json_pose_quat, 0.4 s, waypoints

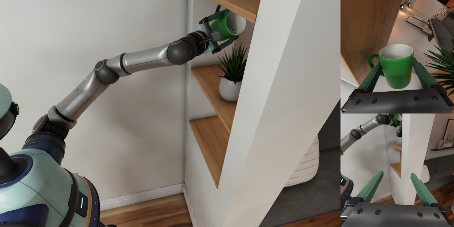R 436 -342 342, 40 90 -16, 90 -42 -11, 80. L 714 274 587, 87 48 11, 35 -45 -82, 78. Camera 384 -363 800, 14 75 -65, 98 -21 -4
{"right": {"position": [0.436, -0.342, 0.342], "rotation": [0.383, -0.660, -0.380, -0.522], "gripper": 0.080}, "left": {"position": [0.714, 0.274, 0.587], "rotation": [0.501, -0.649, 0.157, -0.550], "gripper": 0.078}}

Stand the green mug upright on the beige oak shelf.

{"right": {"position": [0.435, -0.342, 0.343]}, "left": {"position": [0.672, 0.298, 0.556], "rotation": [0.372, -0.705, -0.007, -0.604], "gripper": 0.055}}
